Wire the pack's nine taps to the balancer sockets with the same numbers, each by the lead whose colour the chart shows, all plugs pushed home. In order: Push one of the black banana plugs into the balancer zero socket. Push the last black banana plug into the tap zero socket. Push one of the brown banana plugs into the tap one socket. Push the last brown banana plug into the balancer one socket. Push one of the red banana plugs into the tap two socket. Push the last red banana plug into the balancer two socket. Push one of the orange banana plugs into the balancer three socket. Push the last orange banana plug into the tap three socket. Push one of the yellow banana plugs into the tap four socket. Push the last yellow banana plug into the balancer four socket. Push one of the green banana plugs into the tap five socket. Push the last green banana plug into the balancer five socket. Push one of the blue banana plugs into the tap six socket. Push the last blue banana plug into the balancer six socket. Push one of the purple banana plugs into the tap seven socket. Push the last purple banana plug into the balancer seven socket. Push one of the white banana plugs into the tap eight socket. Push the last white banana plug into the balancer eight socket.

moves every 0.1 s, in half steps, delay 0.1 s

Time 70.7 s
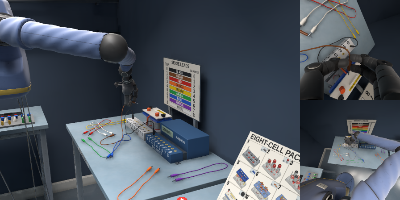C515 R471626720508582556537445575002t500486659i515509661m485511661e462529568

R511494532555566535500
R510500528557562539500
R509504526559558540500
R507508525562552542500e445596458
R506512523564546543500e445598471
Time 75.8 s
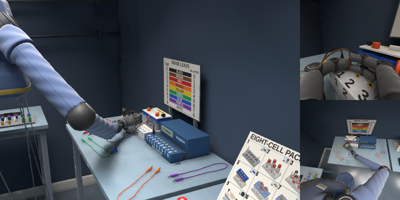C515 R474656736538506592593500462002t500486659i515509660m485511661e427599562

Rt500490501i500513500m500511499
Rt500490501m500511501
Rt500496499m500508501
Rt500500499i500501500m500504501
R497496503m500499500
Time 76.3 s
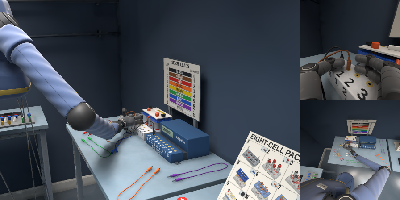C515 R474656735538505592593500462025t500476659i515522660m485524660e427598561

hold
hold
hold
R487484475m500499500
R474468450497500497500e499466445
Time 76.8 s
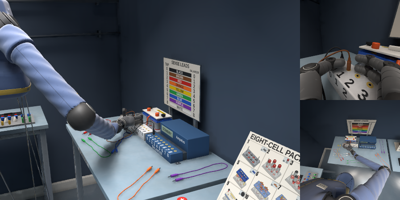C515 R474655735538505592593500462023t500477659i515522660m485522660e427598561

R467450437480498486500
R467438444460494476500
R469438454444488467500
R468444463435482460500e545384452
R471454472429476457500e549388472
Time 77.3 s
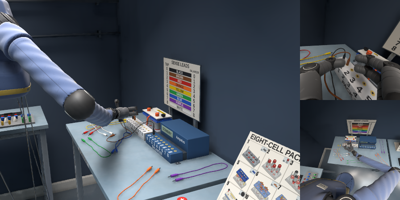C515 R466643721536526589592472471023t500477659i515522660m485522660e430581544

R474460475429470455500e552394490
R477466478432464458500e554402508
R476468481433458460500e558408526
R479472482436454463500e562412542
R479478482437452467500
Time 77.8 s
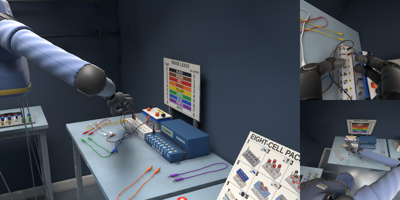C515 R459635714530562572573436524023t500477659i515522660m485522660e443557543

R481482483439446471500
R478482487437440474500
R479486484439436477500e567416605
R479488484439434479500e563418618
R479494484443430484500e553424619
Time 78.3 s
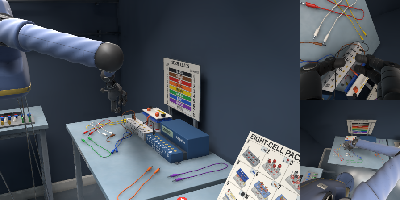C515 R454632709519586547528450582022t500477659i515522660m485522660e458538562

R476498487445428488500
R478504487449426493500
R476510487453424498500
R473526484458422500500e524444608
R471542483467422501500e517450596
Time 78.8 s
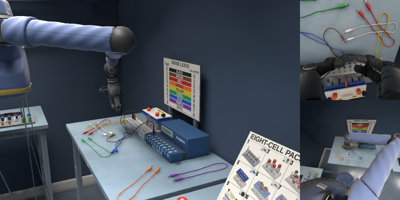C515 R447636704505599512457491590022t500477659i515522660m485522660e470520594

R473562484477430502500e508492565
R474586486487444500500e501540533
R481590488496460499500e497552516
R491582493499476498500e496550506
R493552498500488500500e496536501
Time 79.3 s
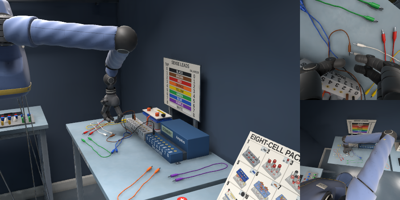C515 R443654700502600502422500563022t500477659i515522660m485522660e471523604

R494520502e499516496
R497500503
hold
hold
hold
R499470490500504500500
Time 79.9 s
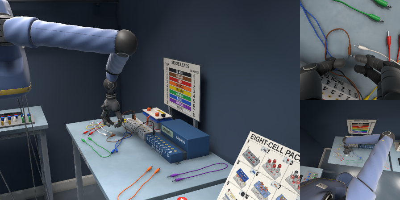C515 R442659700502600503420500560022t500477659i515522660m485522660e471528605

R501442478500512500500
R505434460500534500500
R506446440498558501500e494472430
R512460428498574501500e489480421
R514472421496582501500e486486414
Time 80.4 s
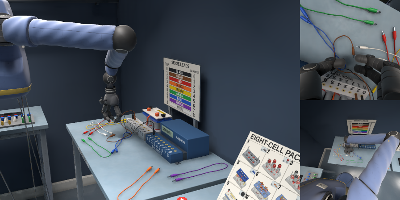C515 R444647690502600502442500581022t500477659i515522660m485522660e469520590

R513482419497586503500e481494411
R513490417498586501500
R513496417498588501500
R512502415498588501500
R513508417497588499500e468506418
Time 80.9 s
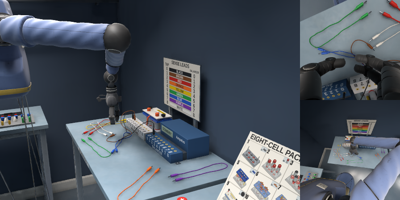C515 R448644670502600500509500600022t500477659i515522660m485522660e465520572

R512514419497588499500e468502422
R513518423497586499500
R512524426497584499500
R510530433497578499500
R506538440499570498500
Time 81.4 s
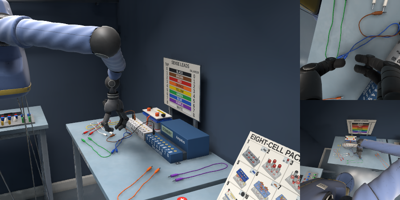C515 R452648649501600498577501564022t500477659i515522660m485522660e456522552

R506544457499556496500e478518463
R504546471499540496500
R500530487499520498500
hold
hold
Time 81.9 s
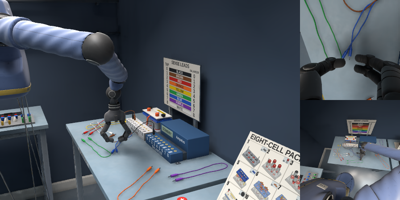C515 R454660638501600497597500524022t500477659i515522660m485522660e451528544

hold
hold
hold
R500470511500496500500
R499442522500488500500
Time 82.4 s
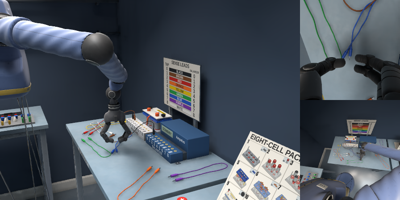C515 R454659638501600497597500524022t500477659i515522660m485522660e451527544

R501436538501464502500
R499450549501440502500e520478531
R502464559501424502500e526480542
R501472563501418504500e528480547
R502480565501414504500
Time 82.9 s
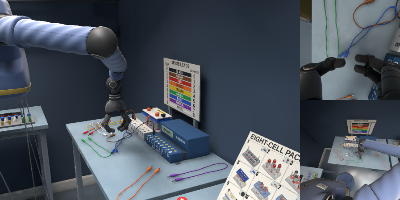C515 R454646649501600498576500565022t500477659i515522660m485522660e457521553

R503484567503412501500
R503488567503410501500e524492555
R501494568503408501500e523494560
R501498568502408499500e523494558
R503502567504410499500e520494555
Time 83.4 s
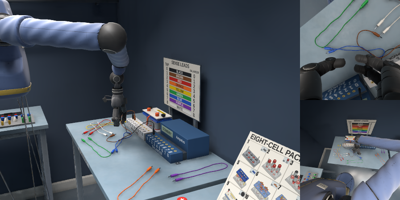C515 R456644665500600500513500599022t500477659i515522660m485522660e463519566

R504504564504410499500
R503506567504410499500
R500512564502410499500
R501514563503410497500e515496559
R503518561503412497500
